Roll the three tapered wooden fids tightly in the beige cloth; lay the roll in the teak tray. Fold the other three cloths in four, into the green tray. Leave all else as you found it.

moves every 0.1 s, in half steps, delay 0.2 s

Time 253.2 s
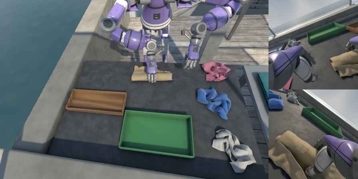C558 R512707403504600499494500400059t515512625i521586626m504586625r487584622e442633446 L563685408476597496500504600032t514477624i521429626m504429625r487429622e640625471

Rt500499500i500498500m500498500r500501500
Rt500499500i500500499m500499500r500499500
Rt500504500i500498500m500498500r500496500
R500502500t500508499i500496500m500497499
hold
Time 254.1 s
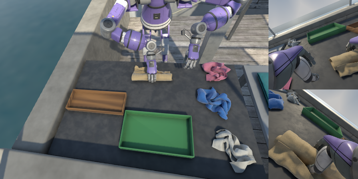C558 R512708403504600499494500400048t515518624i521581625m504581625r487579622e442633446 L563685408476597496500504600032t514477624i521429626m504429625r487429622e640625471

Rm500498500
Ri500496500
Rt500507499m500497500r500497500
Ri500495500
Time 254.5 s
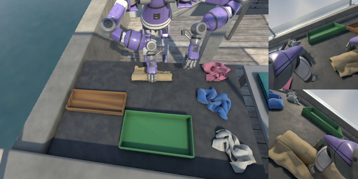C558 R512708403504600499494500400048t515517624i521580625m504580625r487577622e442633446 L563685408476597496500504600032t514477624i521429626m504429625r487429622e640625471

hold
hold
Rt500508499
hold
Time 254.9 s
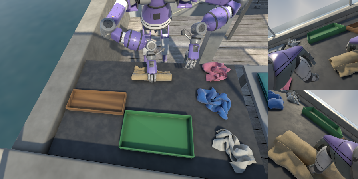C558 R512708403504600499494500400047t515517624i521580625m504579625r487577622e442633446 L563685408476597496500504600032t514477624i521429626m504429625r487429622e640625471

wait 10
R500496500 L502500504
R500490500 L503502510
R500482500 L505502516
R500478500r500497500 L505502520
R500476498 L505502520502502500500
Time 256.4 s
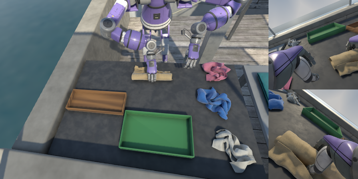C558 R512706403504600500494500400047t515517624i521579626m504579625r487577622e442633446 L563685410476597496500504600032t514477624i521429626m504429625r487429622e640625472

R500474498 L505502518
R500476498498500500500 L505502516502502500500
R498476496496500502500 L505504514502504500500
R498478496496500502500e500484498 L505504514504506500500
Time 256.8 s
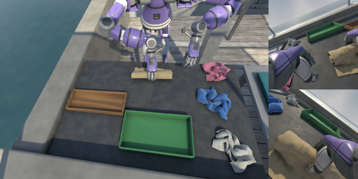C558 R512702403504600499494500400047t516517624i521579626m504579625r487576622e441630447 L564685414476597497501503600032t514477624i521429626m504429625r487429622e642625475

R500478496496500500500e500482498 L507502515504506500500
R500478496496500500500 L505500512
R500476494494500500500 L503500512502504500500
R500478494494500502500 L503500512
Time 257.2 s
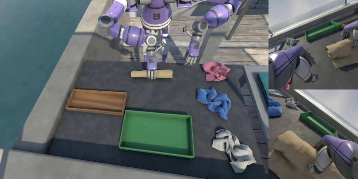C558 R512697402503600496494496400047t516517624i521579626m504579625r487576622e441627446 L566686417476597500505501600032t514477624i521429626m504429625r487429622e644625478

R500480496494500502500 L505500512
R500478494494500500500 L505500512500502500500
R500478494494500500500 L503500510
R500478494494500500500 L503500510500502500500
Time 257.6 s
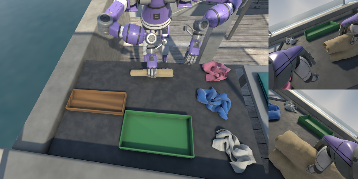C558 R511693401503600492494492400047t516517624i521579626m504579625r487576622e441625446 L567686419476597501506500600032t514477624i521429626m504429625r487429622e645625480

R498480494492500501500 L503500510500504500500
R498480494492500501500 L503502510
R500480494492500499500 L501502508
R500484494494500500500 L502500506
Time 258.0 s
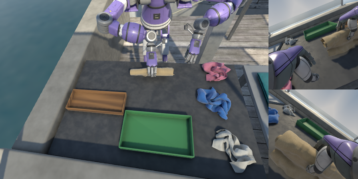C558 R511688399502599486494487401047t516517624i521579626m504579625r487576622e440624447 L567686422476597502509500600032t514477624i521429626m504429625r487429622e646625483

R498490496496500500500
hold
R500498498
Re504492498
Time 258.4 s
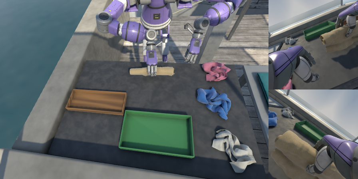C558 R511685398503598483494483402047t516516624i521579626m504579625r487576622e439623447 L568686423476597502509500600032t514477624i521429626m504429625r487429622e646625484

hold
hold
hold
L500500502
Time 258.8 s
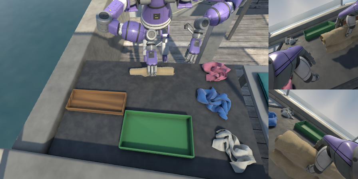C558 R511685398503598482494483402047t516516624i521579626m504579625r487576622e440622447 L568686423476597502509500600032t514477624i521429626m504429625r487429622e646625484

hold
hold
hold
hold
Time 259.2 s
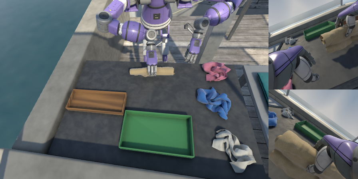C558 R511685398503598482494483402047t516516624i521579626m504579625r487576622e440622447 L568686423476597502509500600032t514477624i521429626m504429625r487429622e646625484

hold
hold
hold
B500499500
B501498500
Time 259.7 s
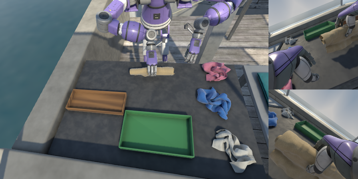C558 R511685398503598483494483402047t516516624i521579626m504579625r487576622e440622447 L568686423476597502509500600032t514477624i521429626m504429625r487429622e646625484

B502496500
B503495500
B503494500
B503493500
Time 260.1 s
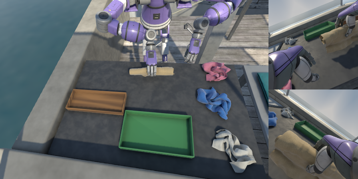C558 R511685398503598482494483402047t516516624i521579626m504579625r487576622e439622446 L567686423476597502509500600032t514477624i521429626m504429625r487429622e645625484

B504492500
B504492500
B505491500
B505491500
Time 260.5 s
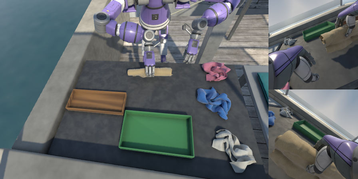C558 R508685396503598482494483402047t516516624i521579626m504579625r487576622e436622445 L564686422476597502509500600032t514477624i521429626m504429625r487429622e642625483

B505491500
B504491500
B504491500
B504491500
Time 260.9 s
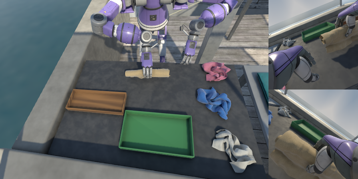C558 R504685395503598483494483402047t516516624i521579626m504579625r487576622e432622443 L560686420476597502509500600032t514477624i521429626m504429625r487429622e638625481

B504492500
B504493500
B504493500
B503494500
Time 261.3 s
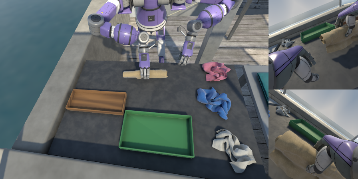C558 R500685393503598483494483402047t516516624i521579626m504579625r487576622e428622442 L556686418476597502509500600032t514477624i521429626m504429625r487429622e634625479

B502496500
B501497500
L502500500
hold
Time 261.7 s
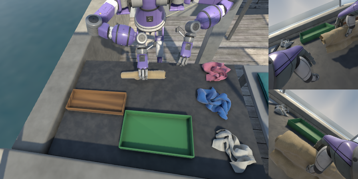C558 R497685392503598483494483402047t516516624i521579626m504579625r487576622e426622441 L553686417476597502509500600032t514477624i521429626m504429625r487429622e632625478

B501499500
B502498500
B502496500
B502495500
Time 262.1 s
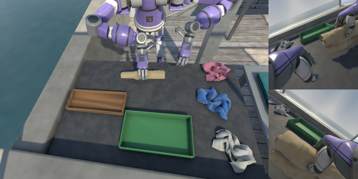C558 R497685392503598482494483402047t516516624i521579626m504579625r487576622e425622441 L553686417476597502509500600032t514477624i521429626m504429625r487429622e631625478

B503494500
B504493500
B504492499
B504492499
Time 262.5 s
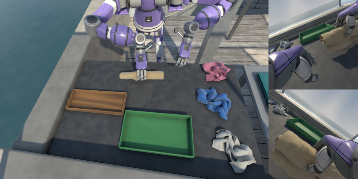C558 R495685391503598482494483402047t516516624i521579626m504579625r487576622e423622440 L551686416476597502509500600032t514477624i521429626m504429625r487429622e629625477

B504491500
B505490501
B505490500
B505491500
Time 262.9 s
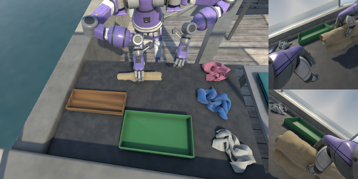C558 R491685389503598482494483402047t516516624i521579626m504579625r487576622e419622438 L547686414476597502509500600032t514477624i521429626m504429625r487429622e626625475

B504492500
B504492500
B504492500
B504493500
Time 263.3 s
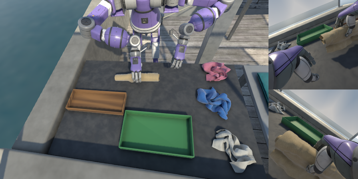C558 R487685388503598483494483402047t516516624i521579626m504579625r487576622e415622436 L543686413476597502509500600032t514477624i521429626m504429625r487429622e622625474

B503494500
B502495500
B502496500
hold
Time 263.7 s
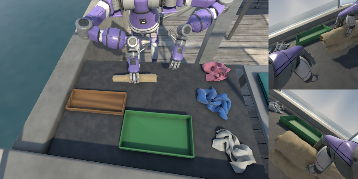C558 R484685386503598483494483402047t516516624i521579626m504579625r487576622e412622435 L540686411476597502509500600032t514477624i521429626m504429625r487429622e618625472

B501499500
B500499500
B501498500
B502497500
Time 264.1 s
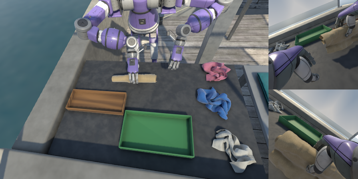C558 R482685385503598483494483402047t516516624i521579626m504579625r487576622e411622434 L539686411476597502509500600032t514477624i521429626m504429625r487429622e617625472

B502495500
B503493500
B504492500
B504492500
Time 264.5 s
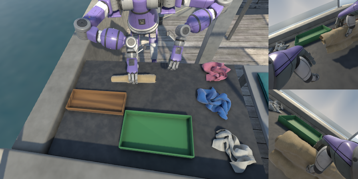C558 R481685385503598483494483402047t516516624i521579626m504579625r487576622e410622434 L538686410476597502509500600032t514477624i521429626m504429625r487429622e616625471

B504492500
B504491500
B505491500
B505491500
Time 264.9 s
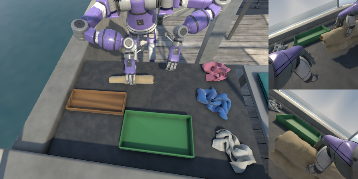C558 R478685384503598483494483402047t516516624i521579626m504579625r487576622e406622433 L534686409476597502509500600032t514477624i521429626m504429625r487429622e612625470

B504491499
B504492499
B504493500
B503494501
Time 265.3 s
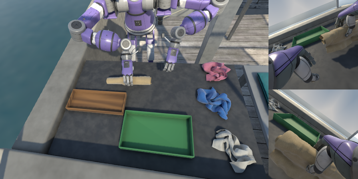C558 R473685382503598483494483402047t516516624i521579626m504579625r487576622e402622431 L530686407476597502509500600032t514477624i521429626m504429625r487429622e608625468

B502496500
B501497500
hold
hold
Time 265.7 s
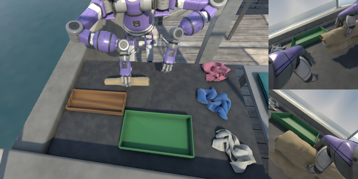C558 R471685381503598483494483402047t516516624i521579626m504579625r487576622e399622430 L527686406476597502509500600032t514477624i521429626m504429625r487429622e606625467

hold
hold
hold
hold
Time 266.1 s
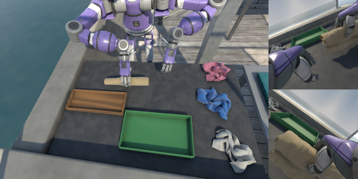C558 R470685381503598482494483402047t516516624i521579626m504579625r487576622e399622430 L527686406476597502509500600032t514477624i521429626m504429625r487429622e605625467

hold
hold
hold
hold
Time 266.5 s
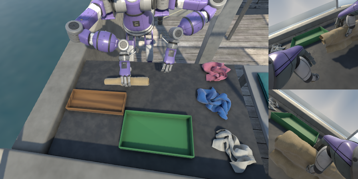C558 R470685381503598482494483402047t516516624i521579626m504579625r487576622e399622430 L527686406476597502509500600032t514477624i521429626m504429625r487429622e605625467

hold
hold
hold
hold
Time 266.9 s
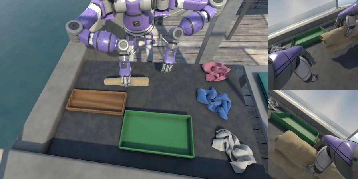C558 R470685381503598482494483402047t516516624i521579626m504579625r487576622e399622430 L527686406476597502509500600032t514477624i521429626m504429625r487429622e605625467

hold
R490488495
R481476491
R471466484500502500500
R465464480
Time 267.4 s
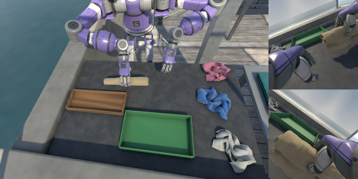C558 R469683380503598482494483402047t516516624i521579626m504579625r487576622e398622430 L527686406476597502509500600032t514477624i521429626m504429625r487429622e605625467

R456472473500504500500
R452484471e471486520
R448492470e473488520
R450494468498502502500
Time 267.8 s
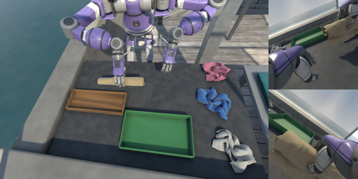C558 R461678375502598483492483402047t516516624i521579626m504579625r487576622e393618433 L527686406476597502509500600032t514477624i521429626m504429625r487429622e605625467

R450498468
R450496466498502500500
R448498468498502500500
R450498468498504500500
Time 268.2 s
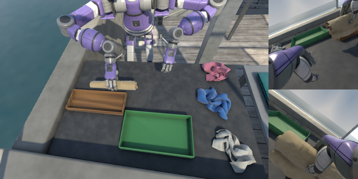C558 R450676368501598482491482402047t516516624i521579626m504579625r487576622e387617437 L527686406476597502509500600032t514477624i521429626m504429625r487429622e605625467

R450498466
R452498467498502500500e487496511
R452498465e489498509
R452498465496502500500e491500507
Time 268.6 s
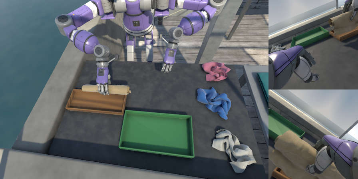C558 R439676361501598481489481402047t516516624i521579626m504579625r487576622e383618441 L527686406476597502509500600032t514477624i521429626m504429625r487429622e605625467

R453500463
R455500463496502502500
R455504463
R457506463496502500500
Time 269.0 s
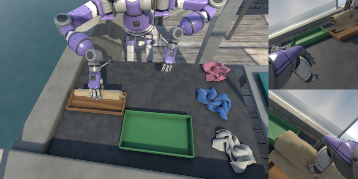C558 R429676354501598479488479403047t516516624i521579626m504579625r487576622e381617443 L527686406476597502509500600032t514477624i521429626m504429625r487429622e605625467

R457510461496502500500
R459514461496500502500
R466524466
R478536472498500500500e515518485
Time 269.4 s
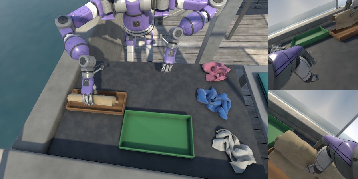C558 R419678345500597477487477404047t516516624i521579626m504578625r487576622e381620442 L527686406476597502509500600032t514477624i521429626m504429625r487429622e605625467

R489536483e513514489
R497526492
R500514498
hold
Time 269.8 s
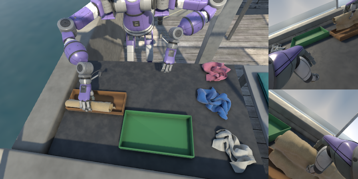C558 R415685340500597476487476404047t516516624i521579626m504578625r487576622e384623440 L527686406476597502509500600032t514477624i521429626m504429625r487429622e605625467

hold
hold
hold
hold
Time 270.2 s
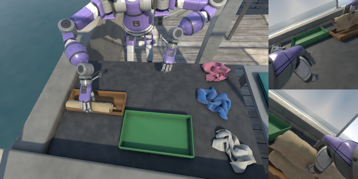C558 R415686340500597475487476404047t516516624i521579626m504578625r487576622e384624440 L527686406476597502509500600032t514477624i521429626m504429625r487429622e605625467

R500504502
R500510504498500500500
R502516506
R501518508498500500500
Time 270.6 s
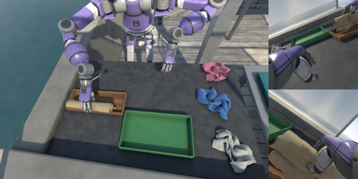C558 R415687340500597475487476404047t516516624i521579626m504578625r487576622e384624440 L527686406476597502509500600032t514477624i521429626m504429625r487429622e605625467

R503518512
R503518514
R501516514502500500500
R501514514504500500500
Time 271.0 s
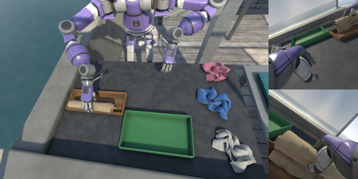C558 R415691342500597474487475404047t516516624i521579626m504578625r487576622e383627441 L527686406476597502509500600032t514477624i521429626m504429625r487429622e605625467

R501514516504500500500
R501514516504500500500
R503514516504500498500
R503512516506500498500
